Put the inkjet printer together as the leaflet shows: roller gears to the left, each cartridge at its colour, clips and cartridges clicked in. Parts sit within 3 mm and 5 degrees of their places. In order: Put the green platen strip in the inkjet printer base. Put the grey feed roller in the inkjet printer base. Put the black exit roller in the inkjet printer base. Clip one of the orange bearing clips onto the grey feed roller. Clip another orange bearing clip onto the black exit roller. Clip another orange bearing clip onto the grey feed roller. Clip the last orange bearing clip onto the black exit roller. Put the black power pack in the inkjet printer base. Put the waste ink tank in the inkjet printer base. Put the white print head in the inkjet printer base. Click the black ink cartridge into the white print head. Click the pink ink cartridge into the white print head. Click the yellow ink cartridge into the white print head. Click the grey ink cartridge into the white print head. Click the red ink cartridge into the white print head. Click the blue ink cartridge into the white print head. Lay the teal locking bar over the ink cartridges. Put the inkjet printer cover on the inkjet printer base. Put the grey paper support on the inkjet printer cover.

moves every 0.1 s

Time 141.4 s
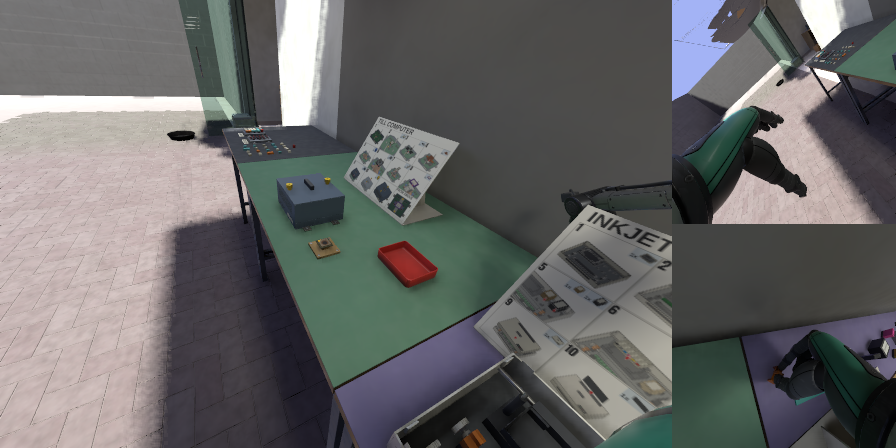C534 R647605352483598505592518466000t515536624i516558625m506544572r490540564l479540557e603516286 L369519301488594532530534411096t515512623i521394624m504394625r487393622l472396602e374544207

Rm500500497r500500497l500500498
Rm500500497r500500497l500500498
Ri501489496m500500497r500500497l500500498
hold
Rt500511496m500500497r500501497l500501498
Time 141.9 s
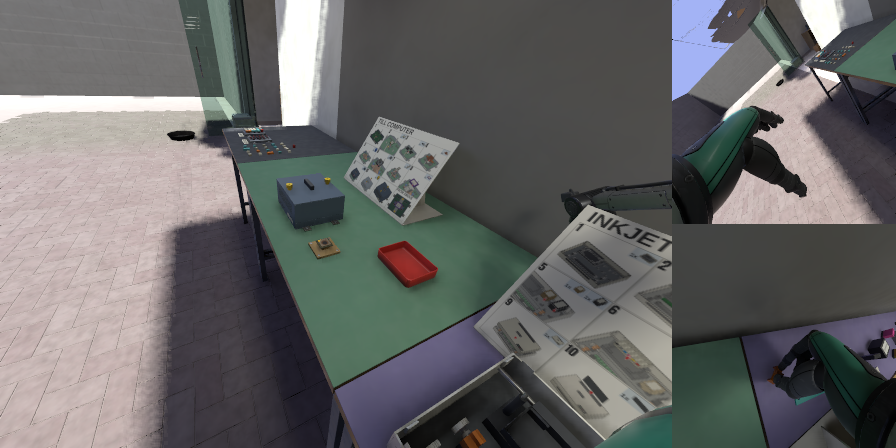C534 R647605352483598505592518466000t516536624i516558625m506544567r490540560l479540554e603516286 L369519301488594532530534411096t515512623i521394624m504394625r487393622l472396602e374543207

R500500500
R500499500
Rm500500497r499501498l500501498
R500499499
hold
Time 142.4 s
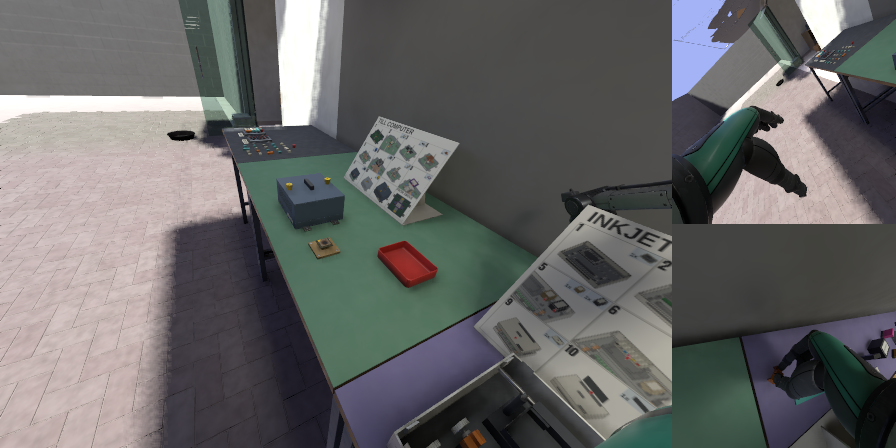C534 R647605352483598505592518466000t516536624i516558625m507544563r490541556l478542551e603516286 L369519301488594532530534411096t515512623i521394624m504394625r487393622l472396602e374543207

Rt499510497i502488496m500501499r500502499
R500499500
hold
hold
R500497500
R500495500
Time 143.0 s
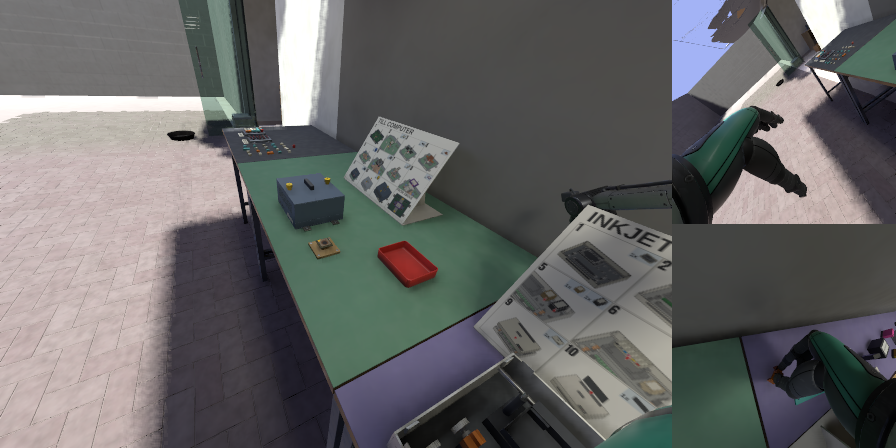C534 R647605352483598505592518465000t516536624i516558625m507545563r490543556l478542551e603516286 L369519301488594532530534411096t515512623i521394624m504394625r487393622l472396602e374543207

R500492500t500511496i502489496
R500491499
R500493499
hold
hold
hold
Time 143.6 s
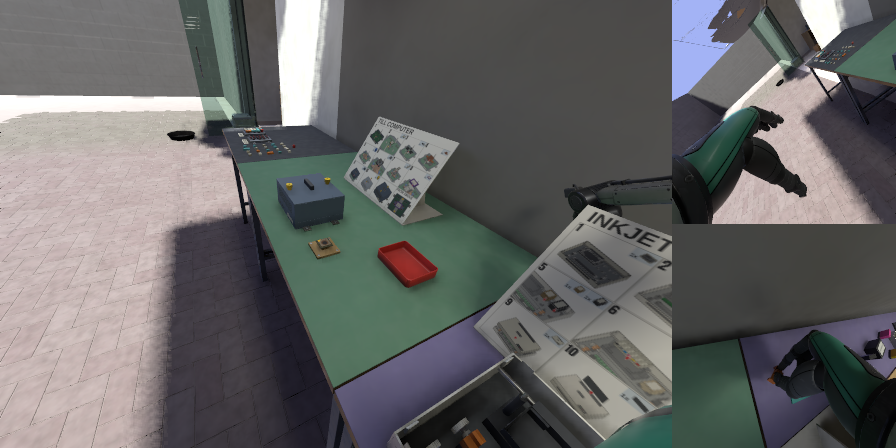C534 R647602352483598505592518466000t516537624i516558625m507545563r490543556l478542551e604514285 L369519301488594532530534411096t515512623i521394624m504394625r487393622l472396602e374543207

R500487500
R500475500500499500500
R500473500500492500500
R500478500500485499500
R500481500500481499500
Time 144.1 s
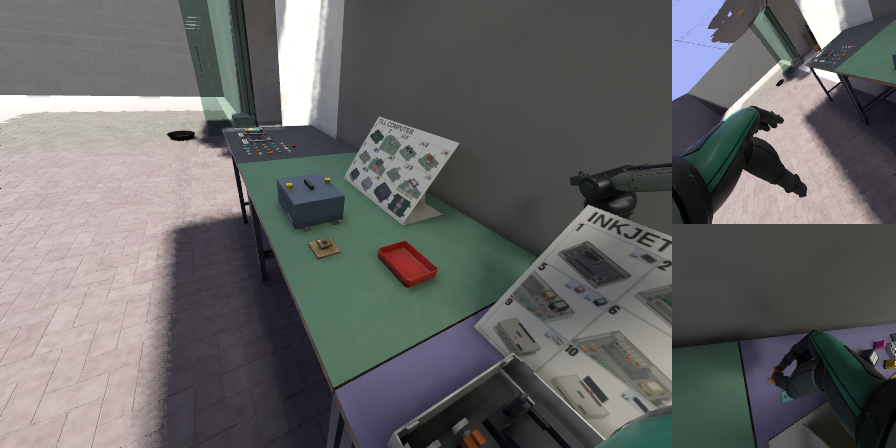C534 R647593352483599503595517475000t516537624i516558625m507545563r490543556l478542551e604509281 L369519301488594532530534411096t515512623i521394624m504394625r487393622l472396602e374543207

R499480500500481499500e502485486
R499480500500481499500e502486486
R499478501500481499500e503488485
R499477500500480499500e504490484
R500475500500480500500e504491483
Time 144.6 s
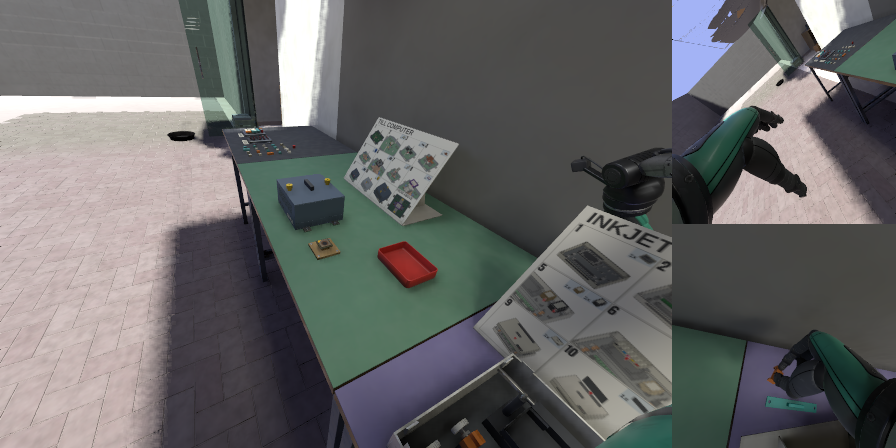C534 R647584352484599498599516506000t516537624i516558625m507545563r490543556l478542551e606503273 L369519301488594532531534411096t515512623i521394624m504394625r487393622l472396602e374544207

R500472500500481499500
R498470500501481499500
R497469499501481499500
R498468498500481500500
R498467499500481500500
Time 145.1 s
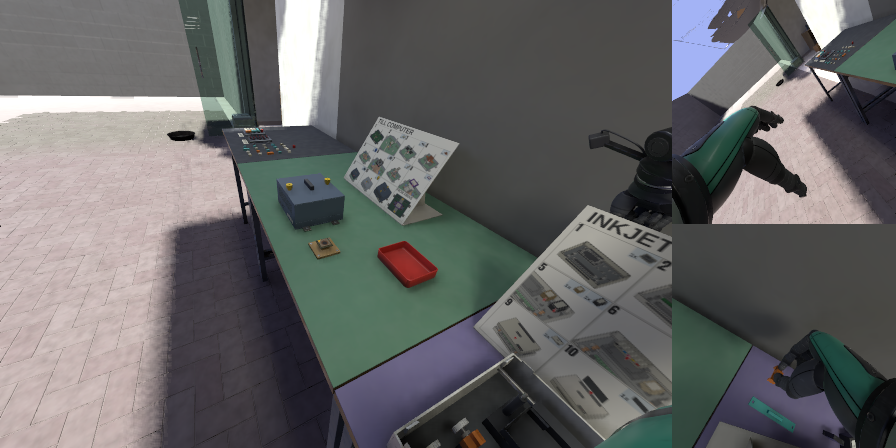C534 R646569352487599494591514540000t516537624i516558625m507545563r490543556l478542551e608498263 L369519301488594532530534411096t515512623i521394624m504394625r487393622l472396602e374544207

R497468499501481499500
R496469499501481499500
R496469498501481499500e504499486
R495471498501481500500e504501488
R495473498501481500500e505503489
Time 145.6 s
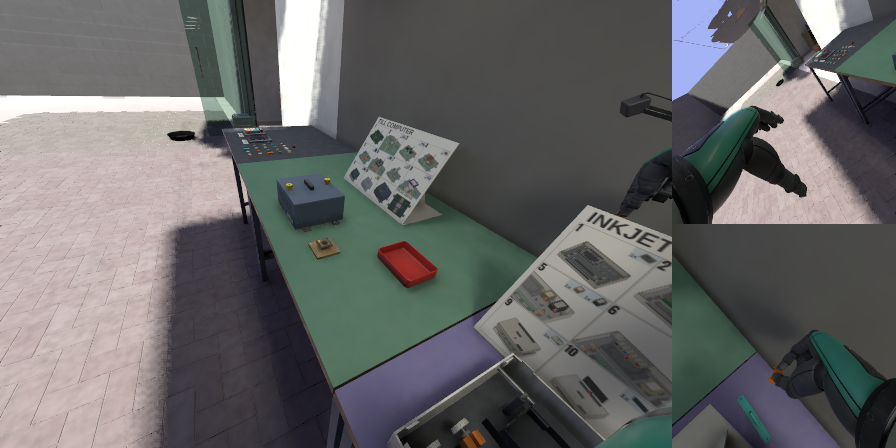C534 R644552351492599492569512571000t516537624i516558625m507545563r490543556l478542551e610498255 L369519301488594532530534411096t515512623i521394624m504394625r487393622l472396602e374544207

R495477498500480500500
R494480497500480500500
R492482496501481500500
R489483495501481500500
R484484493501481499500
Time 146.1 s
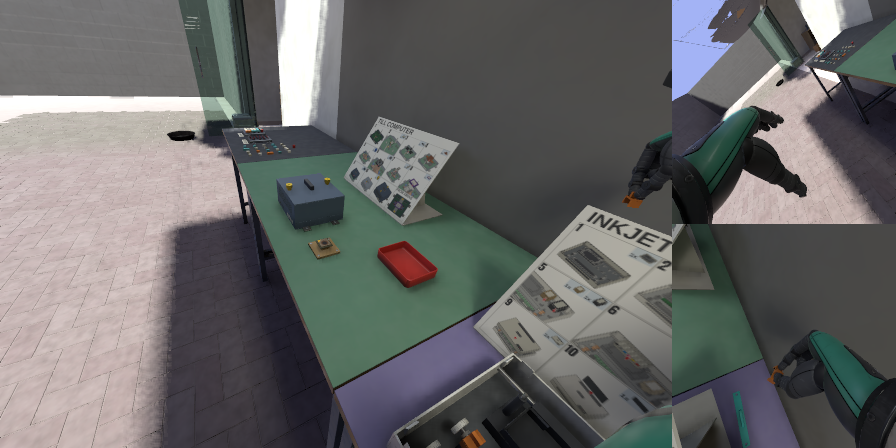C534 R641542349495599491541511591000t516537624i516558625m507545563r490543556l478542551e614501250 L369519301488594532530534411096t515512623i521394624m504394625r487393622l472396602e374544207

R480485490501481499500
R476485488500481500500
R473486486500480500500e503502485
R470487485501480500500
R468488484501481500500
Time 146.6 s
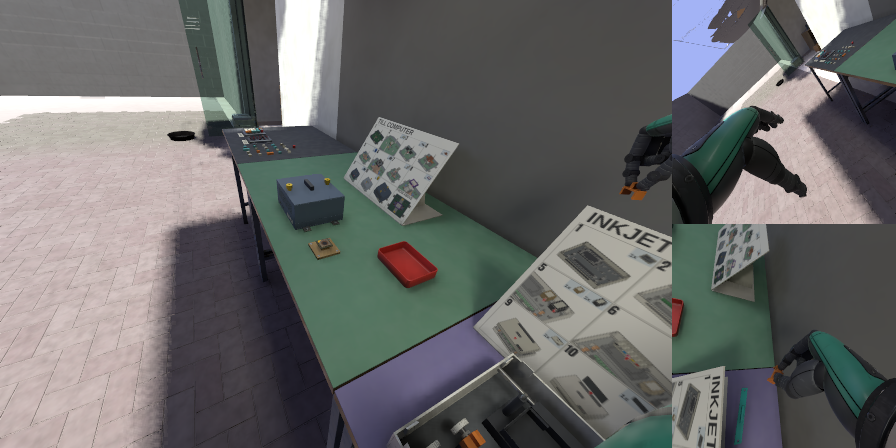C534 R628535343500600491507509599000t517537624i516558625m507545563r490543556l478542551e615503242 L369519301488594532530534411096t515512623i521394624m504394625r487393622l472396602e374544207

R466490484500481501500
R465491484500481501500
R465494484500481501500
R466497484500481500500e502506490
R463504483500480501500e503507490
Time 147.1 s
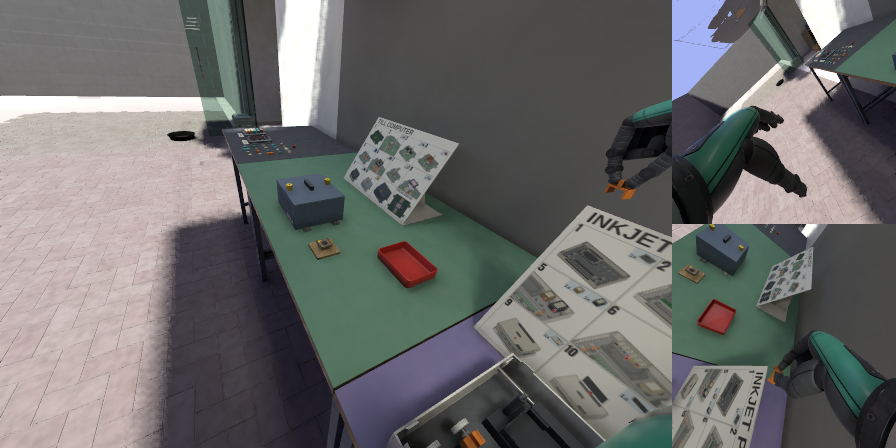C534 R610532334503600493473508596000t517537624i516558625m507545563r490543556l478542551e617506236 L369519301488594532530534411096t515512623i521394624m504394625r487393622l472396602e374544207

R461510483500480501500
R458519484500481501500
R457526485499482501500
R457530485499483501500
R458532486499483501500
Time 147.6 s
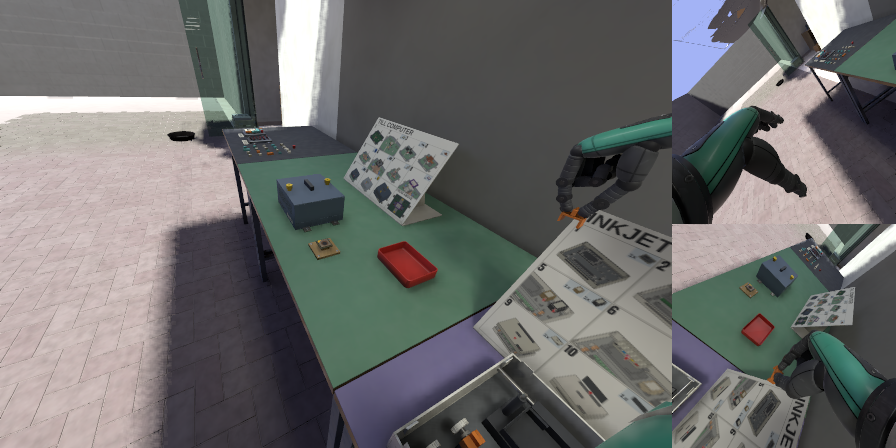C534 R589543326505600494442508581000t517537624i516558625m507545563r490543556l478542551e620512231 L369519301488594532530534411096t515512623i521394624m504394625r487393622l472396602e374544207

R460533487500482501500
R463531488500481502500
R469526490499481502500e503508508
R474522493499481501500
R477519494500481501500
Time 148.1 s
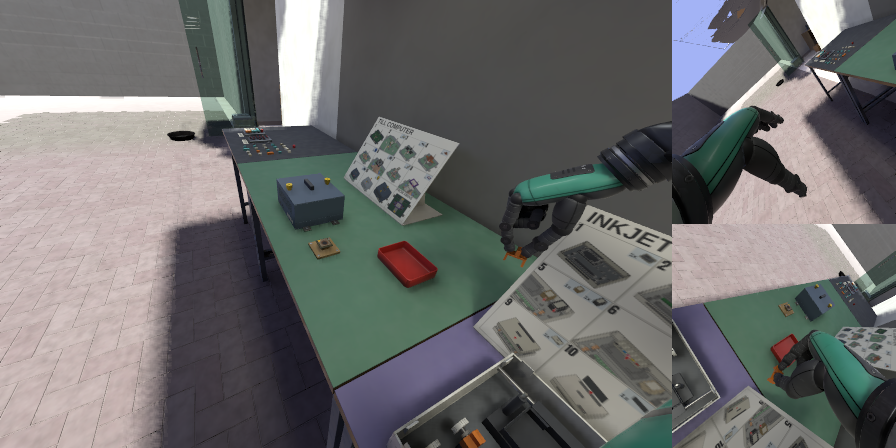C534 R571558320505600495419507558000t517537624i516558625m507545563r490543556l478542551e622517234 L369519301488594532530534411096t515512623i521394624m504394625r487393622l472396602e374544207

R479517494500481501500
R481516494500480501500
R481516495499480501500
R482515496499481501500
R484515496499481500500
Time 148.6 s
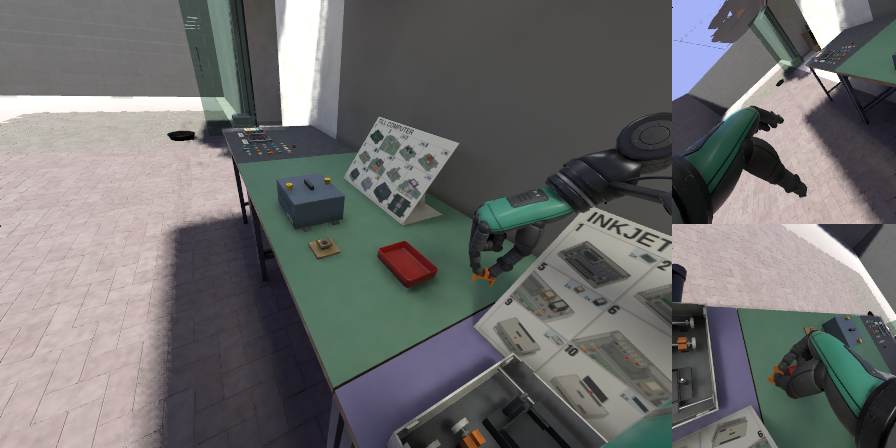C534 R561567317505600496404506526000t517537624i516558625m507545563r490543556l478542551e623523244 L369519301488594532530534411096t515512623i521394624m504394625r487393622l472396602e374544207

R486513497500481500500
R488511498500481501500
R490510498499481501500
R493509499499481501500
R495506500499485501500
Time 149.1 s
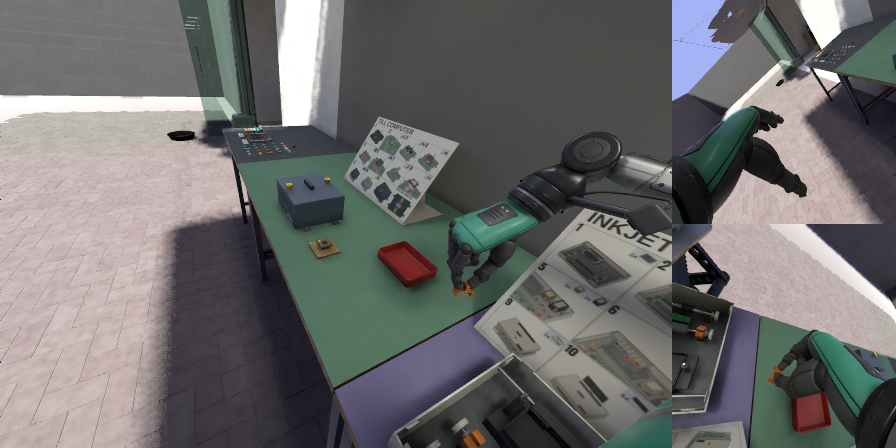C534 R555573316505600497400505492000t517537624i516558625m507545563r490543556l478542551e623529255 L369519301488594532530534411096t515512623i521394624m504394625r487393622l472396602e374544207

R498503501499489500500
R499500501500494500500
R500499500
hold
hold
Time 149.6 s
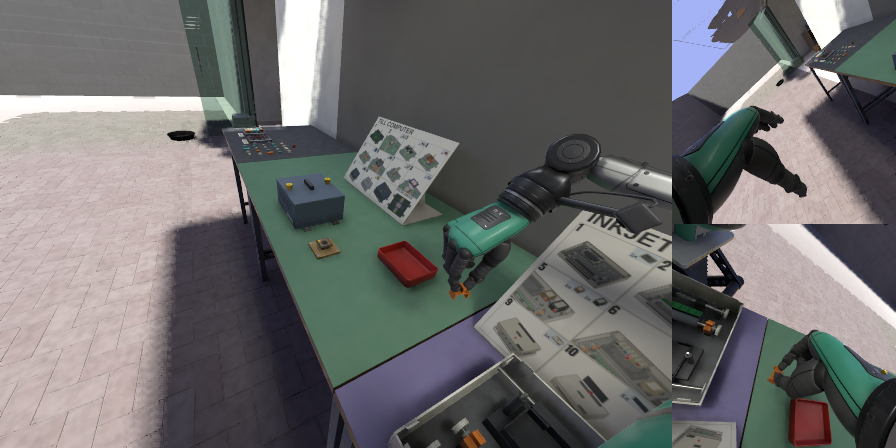C534 R555574316505600497402504481000t517537624i516558625m507545563r490543556l478542551e622531258 L369519301488594532530534411096t515512623i521394624m504394625r487393622l472396602e374544207

R500499500 B499500499
B493498491
B480496477
B466494461
B453493447
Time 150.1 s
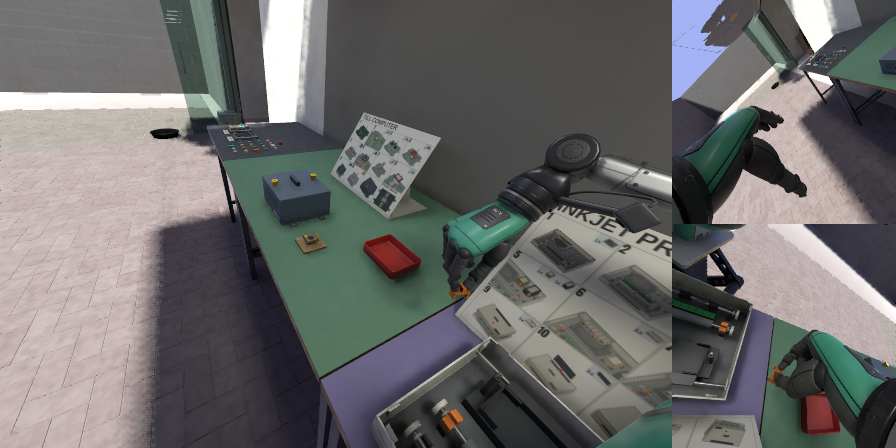C534 R555574316505600496402504481000t517537624i516558625m507545563r490543556l478542551e623530256 L369520301488594531531533411096t515512623i521394624m504394625r487393622l472396602e375543206

B444491436
B439491431
B440491431
B444492435
B451492443
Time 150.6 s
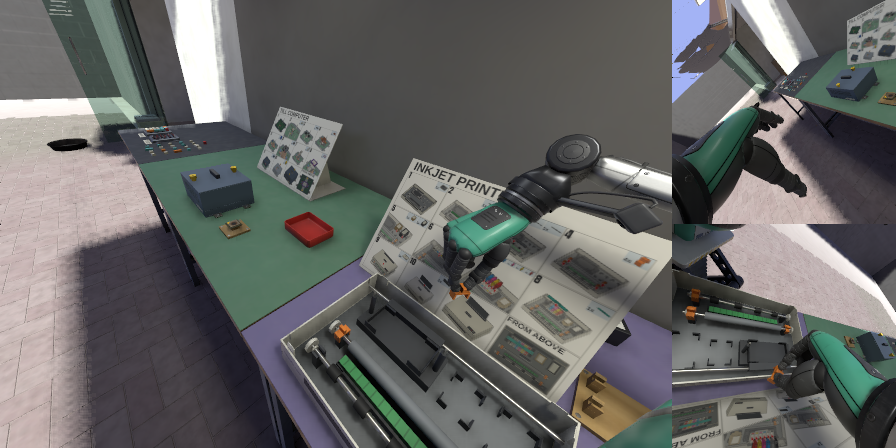C534 R555574317504600497402504482000t517537624i516558625m507545563r490543556l478542551e622531258 L369519301488594532530534411096t515512623i521394624m504394625r487393622l472396602e374544208

B462494456
B476495472
hold
hold
hold
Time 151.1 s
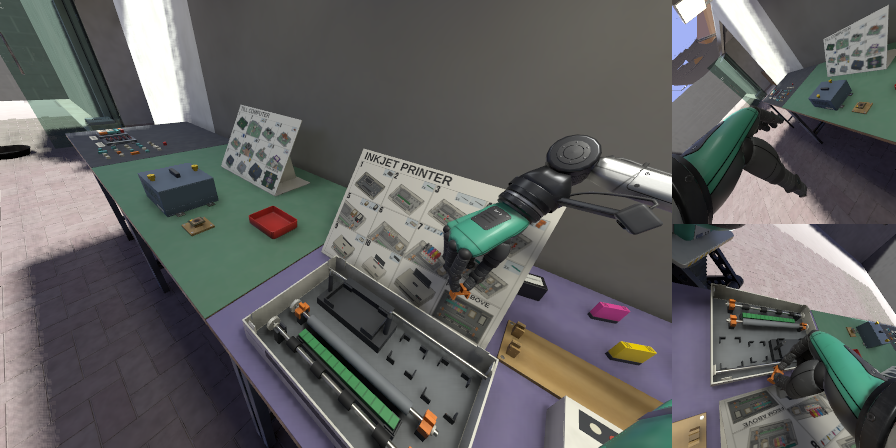C534 R555574316504600497402504482000t517537624i516558625m507545563r490543556l478542551e622530258 L369519301488594532530534411096t515512623i521394624m504394625r487393622l472396602e374544208

hold
hold
hold
hold
hold
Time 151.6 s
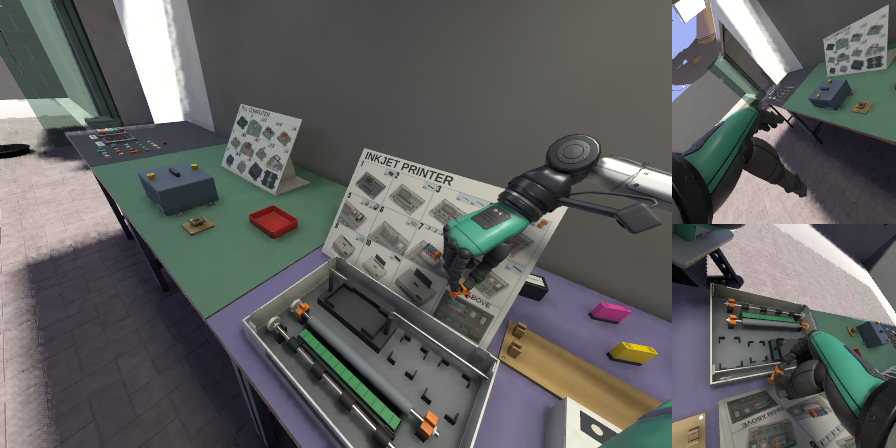C534 R555574316505600497402504482000t517537624i516558625m507545563r490543556l478542551e622531258 L369519301488594532530534411096t515512623i521394624m504394625r487393622l472396602e374544208

R477499499500494500500
R455498497500489500500
R442499497500486500500
R442499498499486500500
R443499497499486500500
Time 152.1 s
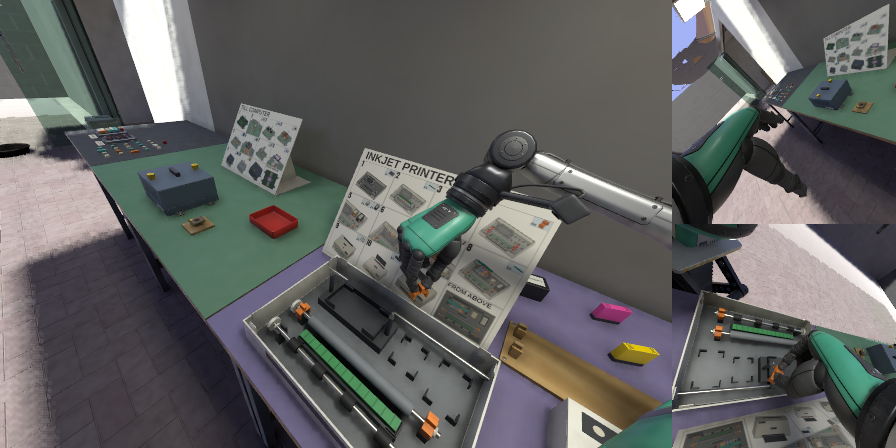C534 R534574315505600497407504464000t517537624i516558625m507545563r490543556l478542551e615543277 L369519301488594532531534411096t515512623i521394624m504394625r487393622l472396602e374543207

R443499496500486500500e459527549
R444499496500486501500
R444499496500486501500
R444501497500486500500
R444503497500486500500
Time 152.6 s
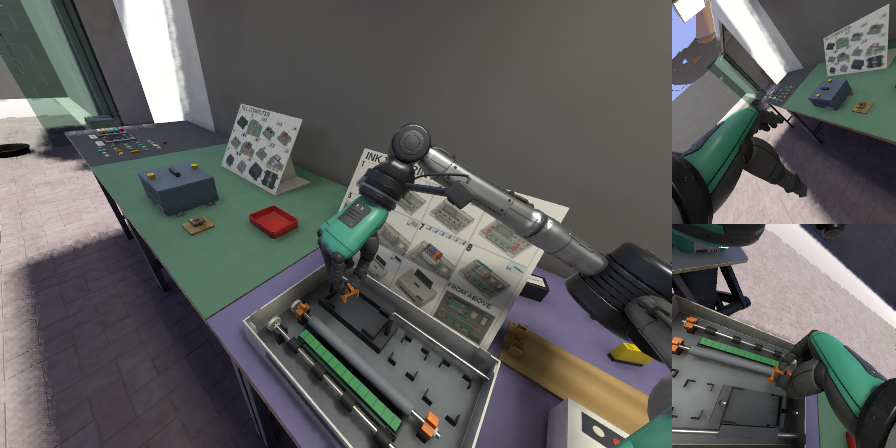C534 R505575314506600497419504442000t517537624i516558625m507545563r490543556l478542551e590555300 L369519301488594532530534411096t515512623i521394624m504394625r487393622l472396602e374544207

R445509497500486500500
R447515496500486501500e449507518
R454526497500486501500
R464534498501487501500
R479534498501490501500
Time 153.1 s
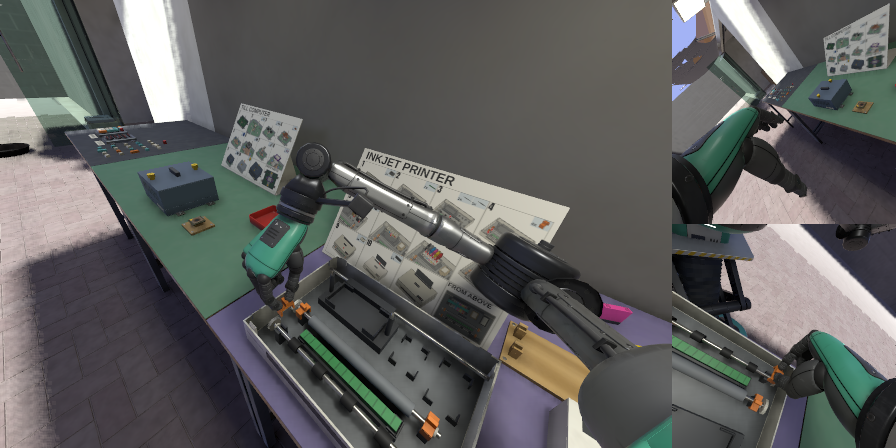C534 R480585313507600498436503424000t517537624i516558625m507545563r490543556l478542551e564559309 L369519301488594531531534411096t515512623i521394624m504394625r487393622l472396602e374544207

R492527499500494501500
R499515500500497500500
hold
hold
hold
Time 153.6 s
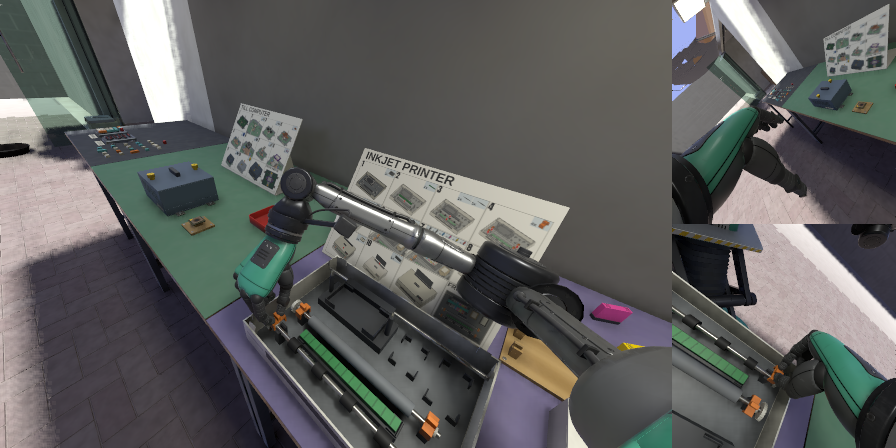C534 R478593312507600499440503420000t517537624i516558625m507545563r490543556l478542551e562562308 L369519301488594532530534411096t515512623i521394624m504394625r487393622l472396602e374543207

hold
R501499500
R502499499
hold
hold
hold
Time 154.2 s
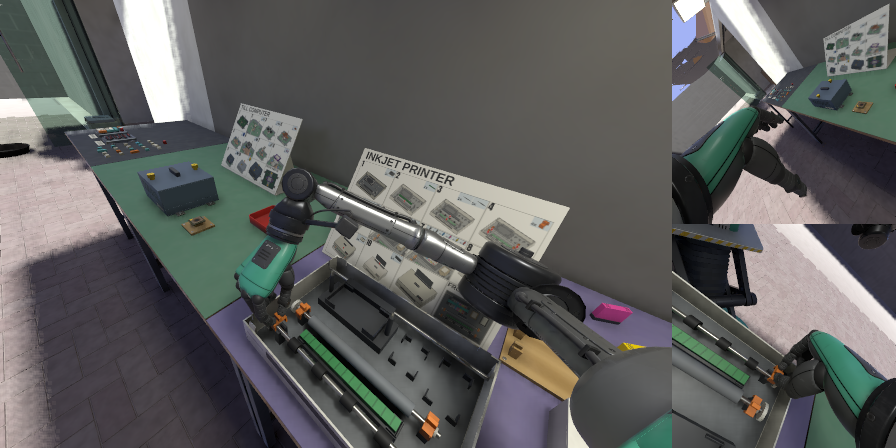C534 R478593312507600499440503420000t517537624i516558625m507545563r490543556l478542551e562562308 L369519301488594532530534411096t515512623i521394624m504394625r487393622l472396602e374544207

R501500500499500501500
R502502499498501502500
R502504499498501502500
R501505499
R500505499
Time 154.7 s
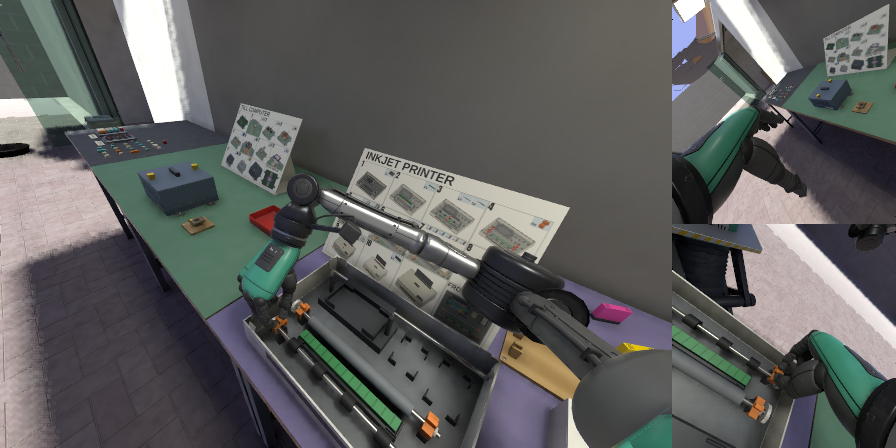C534 R479595312504600497440500420000t517537624i516558625m507545563r490543556l478542551e564564307 L369519301488594532530534411096t515512623i521394624m504394625r487393622l472396602e374544207

R500505500
R500505500
R500506500
R500505500
R500503500
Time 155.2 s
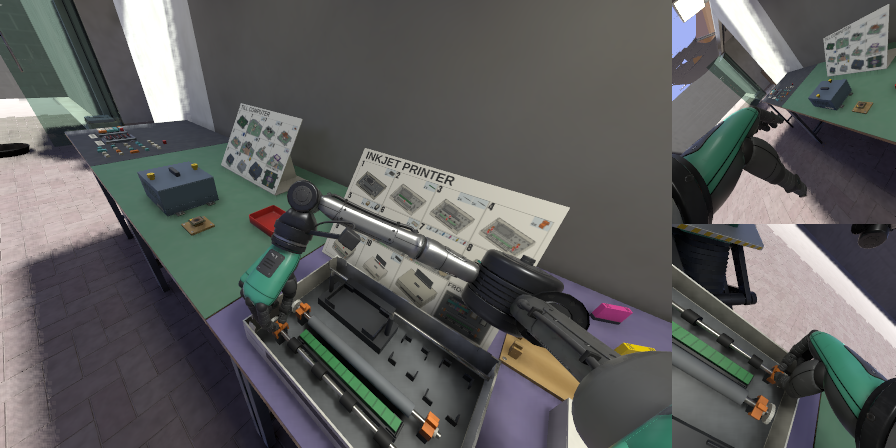C534 R479598312504600497440500420000t516539623i516555624m507545563r490543556l478542551e564565307 L369519301488594532530534411096t515512623i521394624m504394625r487393622l472396602e374544207

hold
R500501499
hold
hold
R500503499
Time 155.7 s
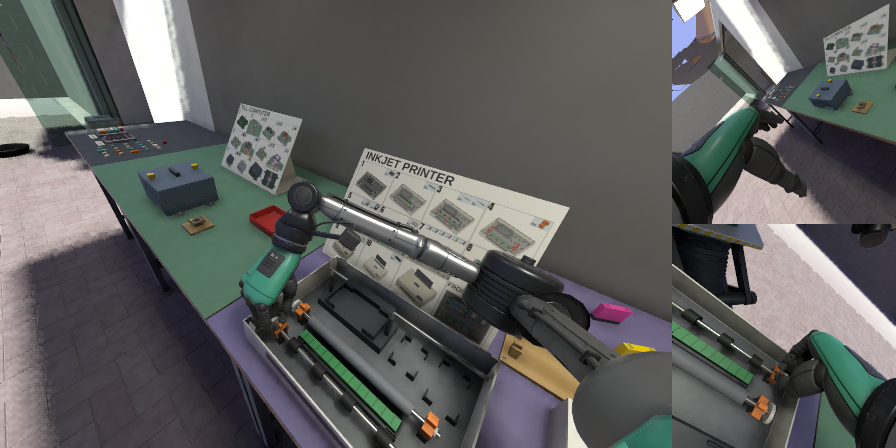C534 R479598312504600497439500420000t516539623i516555624m507545563r490543556l478542551e564565307 L369519301488594532530534411096t515512623i521394624m504394625r487393622l472396602e374544207

R500505500500501500500
R500508500499502499500t501508498i501493498
R500511500499502499500
R500514500
R501516501
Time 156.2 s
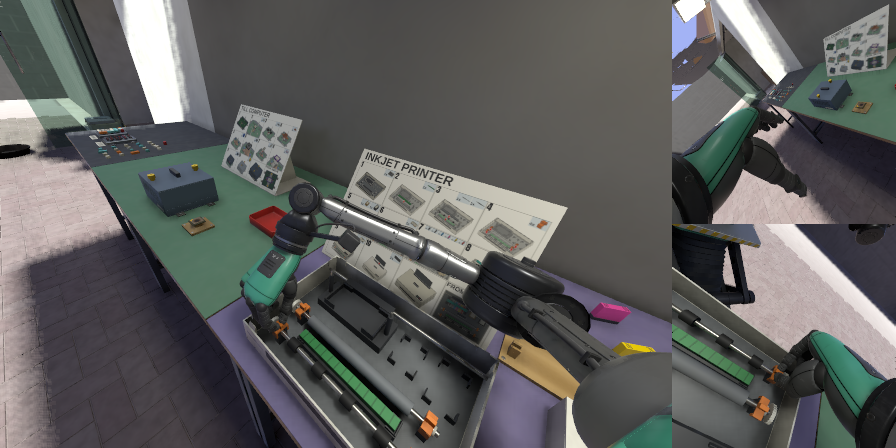C534 R478598313504600496438500422000t516538623i517554624m507545563r490543556l478542551e564566307 L369519301488594532530534411096t515512623i521394624m504394625r487393622l472396602e374544208

R501517501
hold
R500512500
R500504499500498499500t500509497
R500501499500497500500t500504499i500497499
Rt500500499i501500500
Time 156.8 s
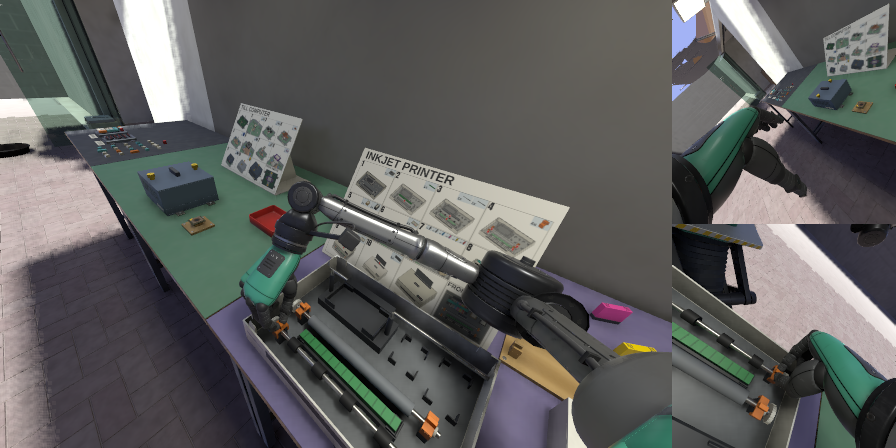C534 R479598312505600496439500421000t516538623i517554624m507545563r490543556l478542551e564565307 L369519301488594532530534411096t515512623i521394624m504394625r487393622l472396602e374544207

Rt500499500i500501500
R500501499
hold
hold
R500499500
Rt500501500
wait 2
Rt500500499i500502500
Rt500499499i500503500
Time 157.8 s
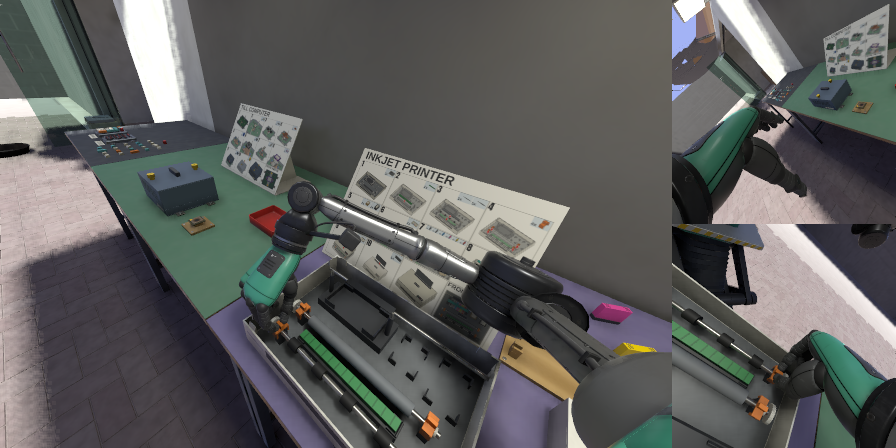C534 R479598312504600496440500420000t517536624i517556624m507545563r490543556l478542551e564566307 L369519301488594532530534411096t515512623i521394624m504394625r487393622l472396602e374543207

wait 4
Rt500500501
hold
hold
R499500500
hold
hold
Rt499500499
R500499500
R500492500
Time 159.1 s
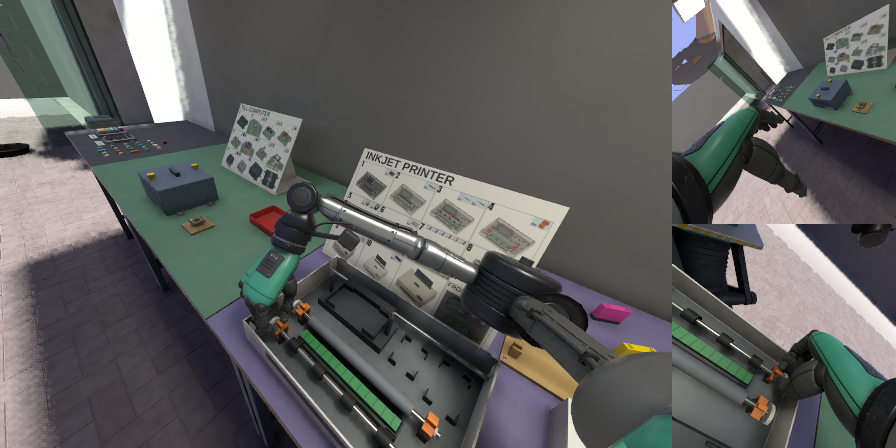C534 R478598312504600497440500420002t517535623i517558624m507545563r490543556l478542551e564566307 L369519301488594532530534411096t515512623i521394624m504394625r487393622l472396602e374544207

R502484499
R509476501500503500500m500500502r500499501l500499501
R519473505500507500500t499498501i499502501m500501504r500499502l500500503
R531478508500510501500t499497501i499503501m500499504r500498506l500499503
R541488511499512501500t499497501i499503501m500498507r500499504l501497504
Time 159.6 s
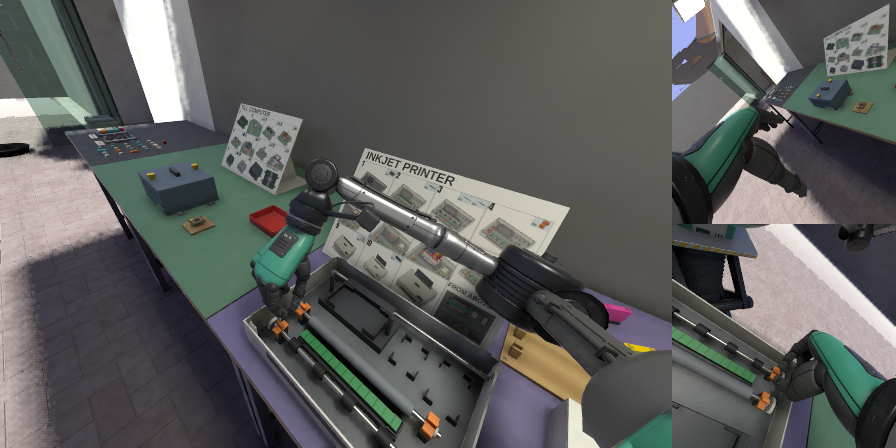C534 R486588314503600497433500426005t516533624i516560625m507545566r490542558l478541553e571562306 L369519301488594532530534411096t515512623i521394624m504394625r487393622l472396602e374544207

R547495512499512501500i499502500m500499505r500499507l501498505
R546498512499511501500m499501504l500500503e545493482
R537499510499509500500m500500502l500501503
R526499507500507500500m500500502r500500502l500500502
R514499504m500500502
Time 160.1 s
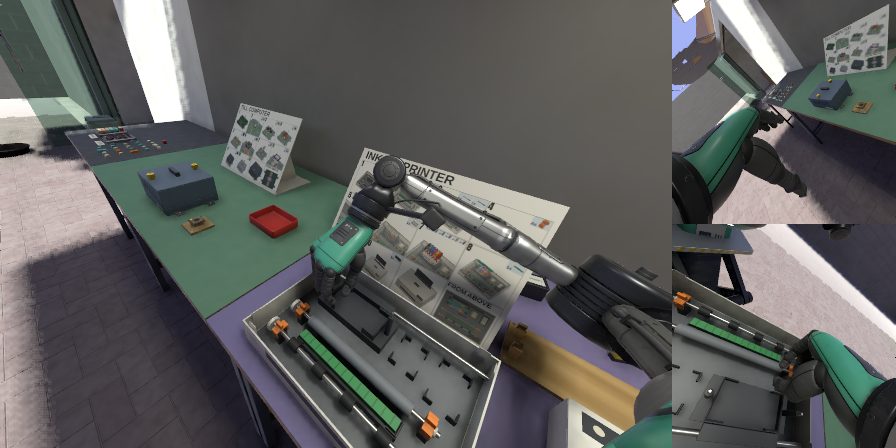C534 R505586319501600495421498439007t515531624i515562625m507544572r490541565l478540559e590559298 L369519301488594532530534411096t515512623i521394624m504394625r487393622l472396602e374543207

Rm500500502
hold
hold
Rt500499501i500502501m500500501
Rt500491502i500512502m499500510
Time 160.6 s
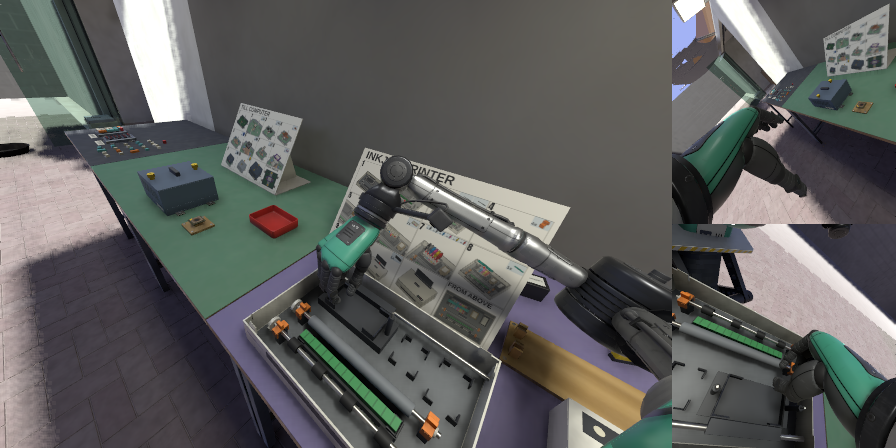C534 R507587319501600495420498440007t515531624i515563625m507544574r490541566l478539559e592559297 L369519301488594532530534411096t515512623i521394624m504394625r487393622l472396602e374543207

Rt499476503i502525503m498512533
Rt500464500i505534500m498538547
Rt500466497i505530497m499553540
Rt501478496i507519496m502550519
Rm502530503
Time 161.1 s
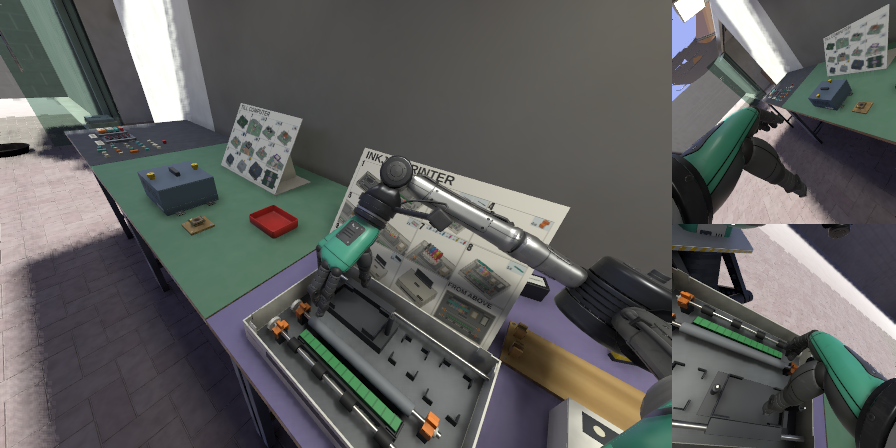C534 R507587319501600495420498440091t515491624i521603625m505593626r490541566l478539559e592559297 L369519301488594532530534411096t515512623i521394624m504394625r487393622l472396602e374543207

Rm502514499
hold
R504489500499502500500t500504501i500495501m500496500
R511469499499506501500m500495500
R523457498500509501500t499505501
